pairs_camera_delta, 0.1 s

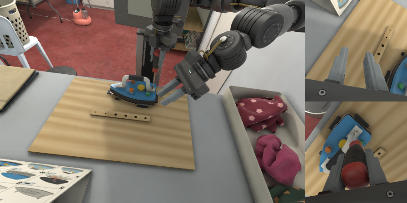R 17 -166 608, -11 65 75, 77 54 -35, 29. L 33 -12 451, -76 55 36, -26 -75 61, 26. Camera 1367, 11 -65 -75

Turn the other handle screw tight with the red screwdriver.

R: position x=-1 y=+1 z=+2 rotation rx=-1.6 ry=+12.2 rz=+14.1 grip=-28 | L: position x=+0 y=+1 z=+0
